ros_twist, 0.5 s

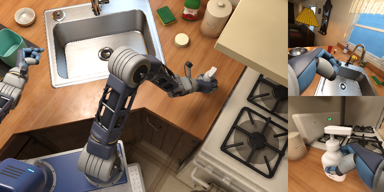R 471 -648 1016, 58 -52 -63, -67 -74 0, 42, tips 13 11 105, 17 66 105, 3 66 105, -11 66 102. L 611 -7 1251, 44 -81 -39, -89 -46 -3, 0, tips 18 -37 67, 14 -40 105, 5 -37 62, -8 -34 56. Camera 15 -245 2177, 35 -9 -93, -21 -98 1

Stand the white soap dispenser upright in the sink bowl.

right_twist: {linear: {x: 0.061, y: 0.095, z: 0.016}, angular: {x: 0.00, y: 0.01, z: 0.35}}
right_gripper: {position: 0.028}
right_thumb: {thumb_x: 0.000, thumb_y: 0.000, thumb_z: 0.000}
right_index: {index_x: 0.000, index_y: 0.000, index_z: 0.000}
right_middle: {middle_x: 0.000, middle_y: 0.000, middle_z: 0.000}
right_ring: {ring_x: 0.000, ring_y: 0.000, ring_z: 0.000}
left_twist: {linear: {x: 0.000, y: 0.000, z: 0.000}, angular: {x: 0.00, y: 0.00, z: 0.00}}
left_gripper: {position: 0.000}
left_thumb: {thumb_x: 0.000, thumb_y: 0.000, thumb_z: 0.000}
left_index: {index_x: 0.000, index_y: 0.000, index_z: 0.000}
left_middle: {middle_x: 0.000, middle_y: 0.000, middle_z: 0.000}
left_ring: {ring_x: 0.000, ring_y: 0.000, ring_z: 0.000}
